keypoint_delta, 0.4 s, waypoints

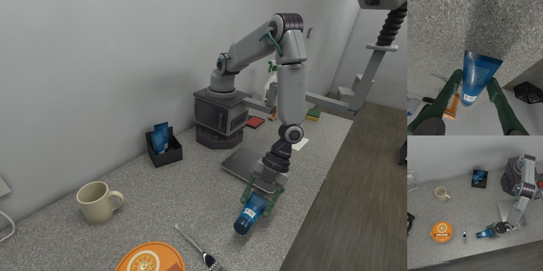R 156 463 369, -32 90 -29, 80 9 -59, 50. Camera 539, 1 54 84, 100 -2 0

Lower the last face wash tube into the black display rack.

R468466538460467522449511571
